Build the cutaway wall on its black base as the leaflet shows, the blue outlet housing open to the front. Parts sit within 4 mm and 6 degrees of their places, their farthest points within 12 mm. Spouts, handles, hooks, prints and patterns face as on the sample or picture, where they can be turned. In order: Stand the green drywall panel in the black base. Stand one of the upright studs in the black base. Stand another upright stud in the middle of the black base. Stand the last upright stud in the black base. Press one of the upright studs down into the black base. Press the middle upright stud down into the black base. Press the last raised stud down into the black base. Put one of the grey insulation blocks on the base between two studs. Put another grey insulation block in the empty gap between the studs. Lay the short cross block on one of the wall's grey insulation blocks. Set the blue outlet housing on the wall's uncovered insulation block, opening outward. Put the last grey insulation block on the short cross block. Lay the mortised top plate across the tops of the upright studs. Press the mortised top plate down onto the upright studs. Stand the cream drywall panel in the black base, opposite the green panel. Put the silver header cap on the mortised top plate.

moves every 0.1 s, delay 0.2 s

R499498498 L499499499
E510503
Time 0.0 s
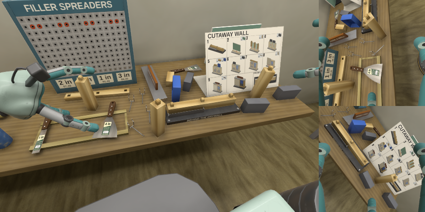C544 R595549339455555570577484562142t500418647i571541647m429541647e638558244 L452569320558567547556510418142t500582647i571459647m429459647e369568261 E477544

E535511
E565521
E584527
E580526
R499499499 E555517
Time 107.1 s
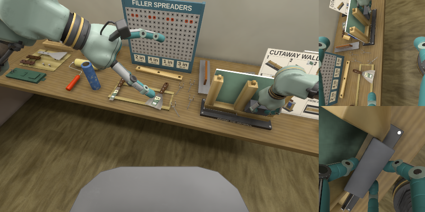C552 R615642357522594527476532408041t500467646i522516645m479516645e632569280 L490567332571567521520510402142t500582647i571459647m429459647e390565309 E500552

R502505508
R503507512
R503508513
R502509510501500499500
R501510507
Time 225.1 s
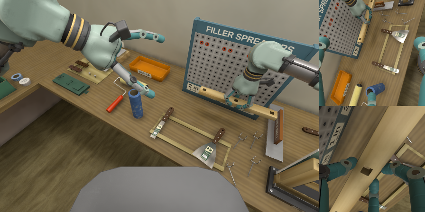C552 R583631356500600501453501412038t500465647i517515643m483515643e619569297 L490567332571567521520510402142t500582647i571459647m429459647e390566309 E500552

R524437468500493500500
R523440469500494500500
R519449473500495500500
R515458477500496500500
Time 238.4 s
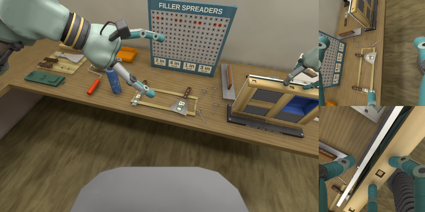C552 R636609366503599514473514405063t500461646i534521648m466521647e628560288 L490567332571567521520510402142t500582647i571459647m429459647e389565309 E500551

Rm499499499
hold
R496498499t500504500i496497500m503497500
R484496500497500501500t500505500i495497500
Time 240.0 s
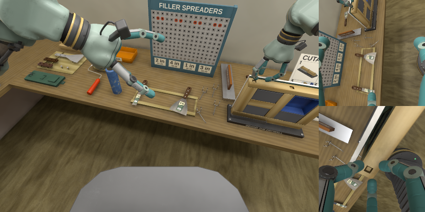C552 R602608371500600500473500404030t500477646i518511646m478513646e617558302 L490567332571567521520510402142t500582647i571459647m429459647e390565309 E500552

R498507499t500504500i496497500m504498500
R500507499t500504500i496497500m504498500
R500508499t500504500i496497500m504498500
R499509499t500504500i495497500m504498500
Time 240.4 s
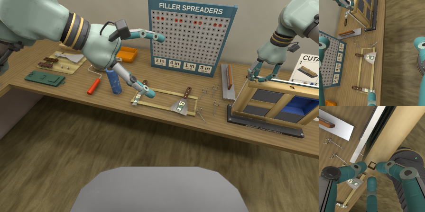C552 R600610372500600500473500404020t500482646i514508647m483510647e615559303 L490567332571567521520510402142t500582647i571459647m429459647e390565309 E500551

R499509498t500504500i495497500m504498500
R500508497t500504500i495497500m504497500
R502510496t500505500i496498500m504497500
R505511496t500504500i496498500m503498500
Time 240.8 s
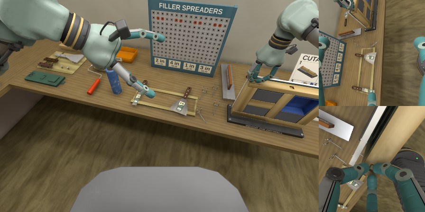C552 R599612372500600501473501404009t500487646i509504646m487508646e615560303 L490567332571567521520510402142t500582647i571459647m429459647e390565309 E500551

R506513496t500504501m503498501
R506515496t500503501m503498501
R505517496t500503501m502497501
R504520496t500503501m503497501
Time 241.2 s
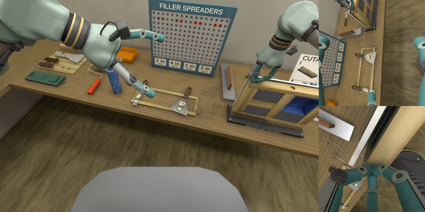C552 R600612373500600502473502404001t500492646i506504648m491506646e616561303 L490567332571567521520510403142t500582647i571459647m429459647e391566309 E500551

R503522496t500503500m503497500
R503523496m504497500
Rt500508495i487492492m510493494
Rt500516491i478486484m519488487
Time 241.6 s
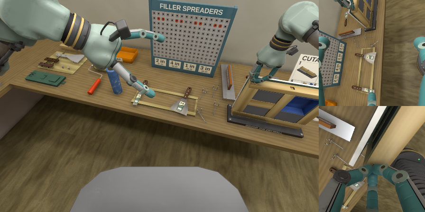C551 R601612374500600503473503404000t500493647i506504648m493505647e617561304 L490567332572566522520510403142t500582647i571459647m429459647e391566310 E500552

Rt500521486i471483476m525485479
Rm524485480
hold
Rt500520488
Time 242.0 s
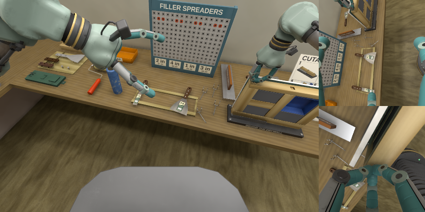C551 R601613374500600503473503404000t500495645i505504647m495504645e617562304 L490567333572567521520510402142t500582647i571459647m429459647e391566310 E500552

R503518495
R502514496
R502510497
R501506498
R501503498
R500499498
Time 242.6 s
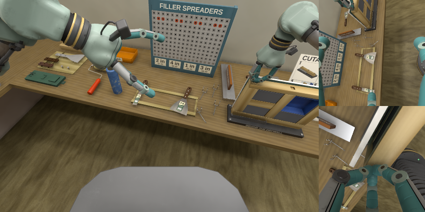C551 R601612373500600502473502404000t500495645i505504647m495504645e616561303 L490567332571567521520510402142t500582647i571459647m429459647e391566310 E500552

R500496498
R500493498
R500484498
R500477498
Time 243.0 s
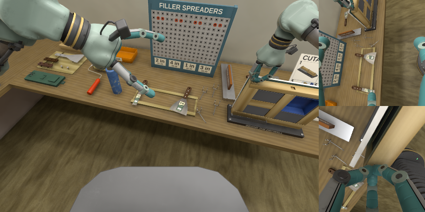C552 R600612373500600501473501404000t500495646i505504647m495504645e615561303 L490567332571567521520510402142t500582647i571459647m429459647e390565309 E500552

R499479498
R499486498
hold
Ri473484477
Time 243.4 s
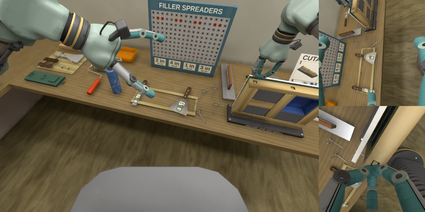C552 R600607372500600501473501404000t500495646i505504647m495504645e615558303 L490567332571567521520510402142t500582647i571459647m429459647e390565309 E500551

Rt500514491i479488484m517489487
Rt500507496i487493492m509493494
R499497498t500504498i492496495m504496497
R499491498t500500498i497499496m500498498
R499485498t500492500i505504499m494502500
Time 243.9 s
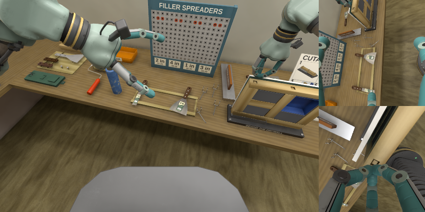C552 R600606372500600500473500404000t500494646i505504647m494504645e615557303 L490567332571567521520510402142t500582647i571459647m429459647e390565309 E500551

R499481499t500487500i511507500m489505501
R499481499t500488501
R499486499
R499491498t500498500i503501500m498502500
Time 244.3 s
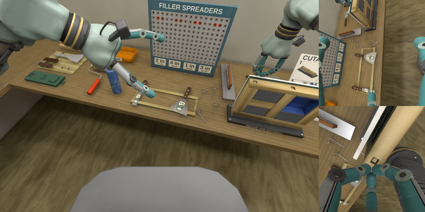C552 R600603372500600500473500404008t500487646i509507646m489505645e615555303 L490567332571567521520510402142t500582647i571459647m429459647e390565309 E500552

hold
Rt500501500m501500500
hold
hold
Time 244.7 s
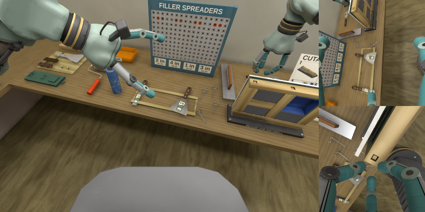C552 R600600373500600500473500404023t500480646i516510647m483509646e614554304 L490567332571567521520510402142t500582647i571459647m429459647e390565309 E500552

Rt500501500i500499500
Rm501500500
B502493502
B506482506
B511469511
B515458515
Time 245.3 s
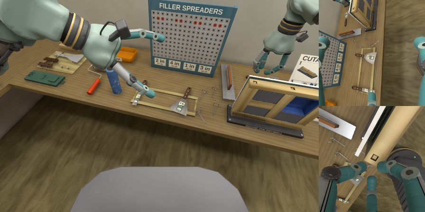C552 R601599373501600501473501404021t500482646i516509647m484509647e615554304 L490567332572566521520510402142t500582647i571459647m429459647e391565309 E500552

B518449517
B520443519
B521441520
B521442520
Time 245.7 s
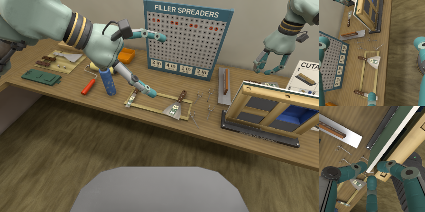C552 R601600373500600500473500404020t500482646i516509647m484509647e612554302 L491567332571567521520510402142t500582647i571459647m429459647e389565309 E500552

B520447519
B517455516
B513465513
B508477508
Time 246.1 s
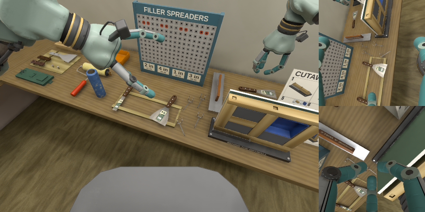C552 R599600372500600500473500404020t500482646i516509647m484509647e611554302 L489567332571567521520510403142t500582647i571459647m429459647e386565308 E500552

B504489504
B502492502
B503485505
B505472510
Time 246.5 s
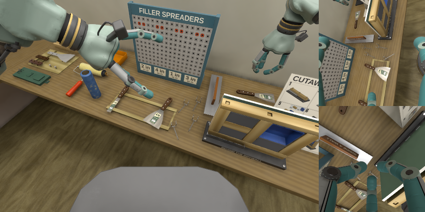C552 R599600372500600500473500404020t500482646i516509647m484509647e612553303 L488567331571567521520510402142t500582647i571459647m429459647e387565307 E500551

B508460514
B511450517
B512444519
B513441520
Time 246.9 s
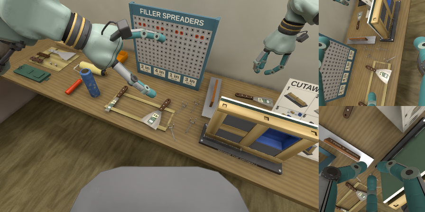C551 R602599373501600501473501404020t500482646i516509647m484509647e615554303 L491567332572566521520510402142t500582647i571459647m429459647e391565310 E500552

B513441520
B512445519
B510451517
B509459515
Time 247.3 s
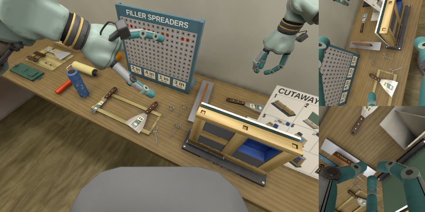C552 R600600372500600500473500404020t500482646i516509647m484509647e611554302 L489567332571567521520510402142t500582647i571459647m429459647e386565309 E500551

B507469511
B504481506
hold
hold
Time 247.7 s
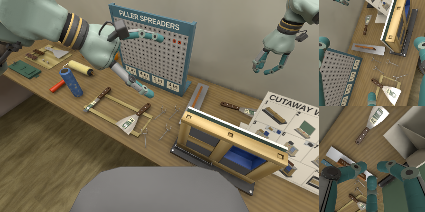C552 R599600372500600500473500404020t500482646i516509647m484509647e611553303 L489567332571567521520510402142t500582647i571459647m429459647e387565308 E500551

hold
hold
hold
hold
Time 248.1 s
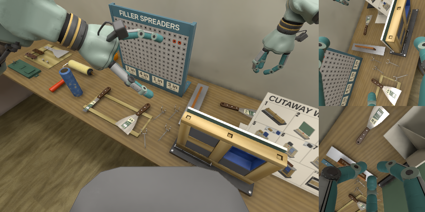C552 R600599372501600501473501404020t500482646i516509647m484509647e615553304 L489567332572566522520510403142t500582647i571459647m429459647e390566308 E500552

hold
hold
hold
hold
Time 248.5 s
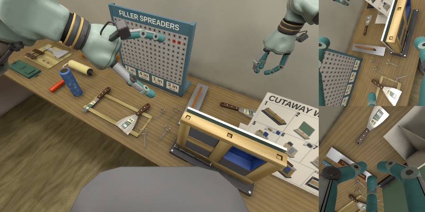C552 R600600372500600500473500404020t500482646i516509647m484509647e614554304 L490567332571567521520510402142t500582647i571459647m429459647e389565309 E500551

hold
hold
hold
R509499495499498496500t500498500i502501500m498501500
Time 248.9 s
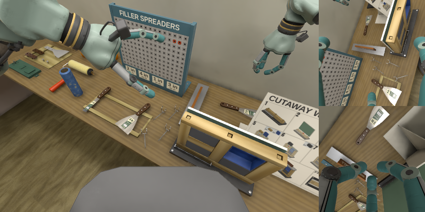C552 R600600372500600500473500404020t500482646i516509647m484509647e615554304 L490567332571567521520510402142t500582647i571459647m429459647e390565309 E500552

R518500491497496491500t500492500i507504500m493504500
R529500486495494485500
R537500483493493481500
R544500481492493479500m497502500
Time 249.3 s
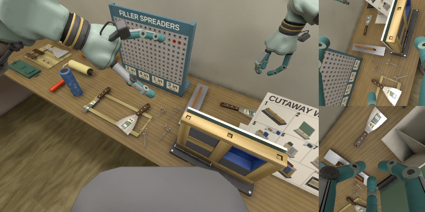C552 R603600371505600499475500403028t500477646i519511647m481511646e615553303 L490567332571567521520510402142t500582647i571459647m429459647e390565309 E500551

R549501479491493478500
R555501476489494478500
R559501472488496479500
R562501469489498482500
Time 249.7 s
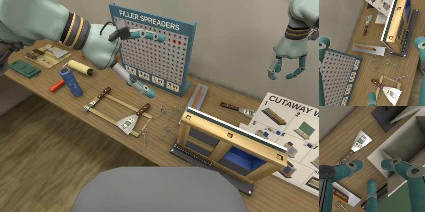C552 R618601366527596492482496402037t500474646i523513647m477513647e616553302 L490567332571567521520510402142t500582647i571459647m429459647e390565309 E500552

R564501466490501486500
R565501464493505491500
R565501462496509496500
R564502462500513501500
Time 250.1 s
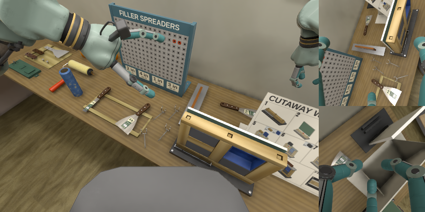C552 R637602356544588481483488402037t500474646i523513647m477513647e620553298 L490567332571567521520510402142t500582647i571459647m429459647e390565309 E500551

R561502462505516506500
R555502465509517509500
R548501468512516511500
R539501473514515512500
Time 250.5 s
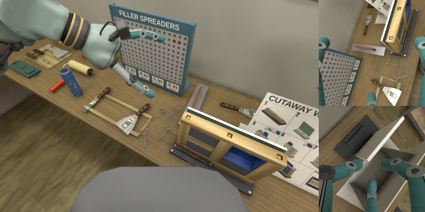C552 R657603345540588475470487406037t500474646i523513647m477513647e627555290 L490567332571567521520510402142t500582647i571459647m429459647e390565309 E500552

R532500477514514512500
R524500482513512510500
R518499486511509508500
R511498491
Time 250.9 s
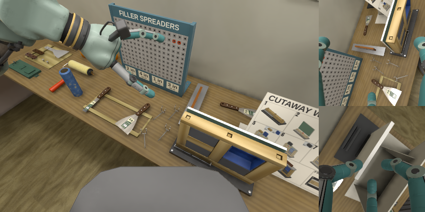C552 R669604337524596483456495411037t500474646i523513647m477513647e632556281 L490567332571567521520510402142t500582647i571459647m429459647e389565309 E500552

R505498495504503502500
hold
hold
hold
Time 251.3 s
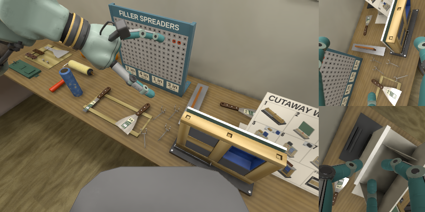C552 R673604335518598489450500413037t500474646i523513647m477513647e635556277 L490567332571567521520510402142t500582647i571459647m429459647e389565309 E500552

R499508497500500500500i499500500
R501518496t500504499i494497498m505497498
R502527495t500502500i498499500m502499500
R502529495t500505499i493496498m507496498
R502527495t500499501i501500501m499501501
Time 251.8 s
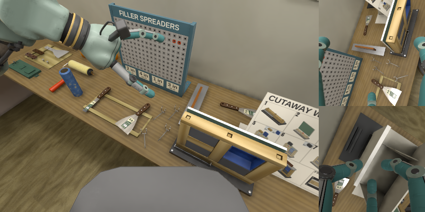C552 R673606335518598489450500414035t500474646i522513646m477513646e635557276 L490567332571567521520510402142t500582647i571459647m429459647e389565309 E500551

R502522495i502501501m499501501
R502519496
R502515496
R501511497
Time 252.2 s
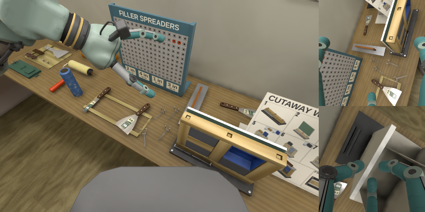C552 R674616334518598489450500414030t500476646i519511646m480512646e635560275 L490567332571567521520510402142t500582647i571459647m429459647e389565309 E500552

hold
hold
Rt500504500i496497500m504498500
Rt500505500i495497500m504497500
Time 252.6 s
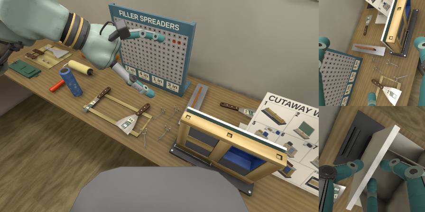C552 R675620333518598489450500414033t500475647i521512647m479512647e636562274 L490567332571567521520510402142t500582647i571459647m429459647e389565309 E500552

Rt500505500m504497500
Rt500505500i495497500m505497500
Rt500505500i495497500m505497500
Rt500505500i495497500m505497500
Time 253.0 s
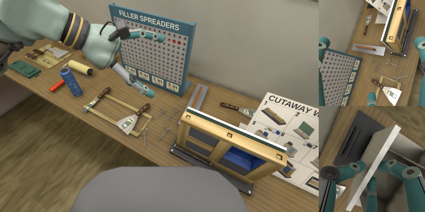C552 R675620333518598489450500414024t500480647i517510647m482510647e636562274 L490567332571567521520510402142t500582647i571459647m429459647e389565309 E500552

Rt500505500i495497500m505497500
Rt500500499i494497500m503498500
Rt500500499i494496499m500500499
Ri494495499
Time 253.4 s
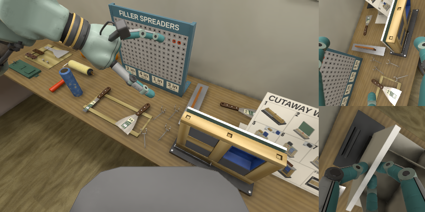C552 R675620333518598489450500414014t500484647i513508647m487508647e636562274 L490567332571567521520510402142t500582647i571459647m429459647e389565309 E500552

Rt500505498i496497497m505497497
Rt500511495i490493493m512493494
Rt500516492i485490488m518489489
Rt500517492i485488489m516489490
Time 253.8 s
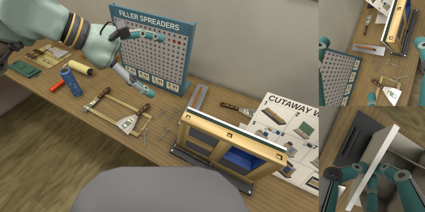C552 R675620333518598489450500414011t500483647i508506648m488507646e636562274 L490567332571567521520510402142t500582647i571459647m429459647e389565309 E500552

Rm513490491
Ri484489488m514490490
Rt500515492
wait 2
R498489499
R498480499500500501500
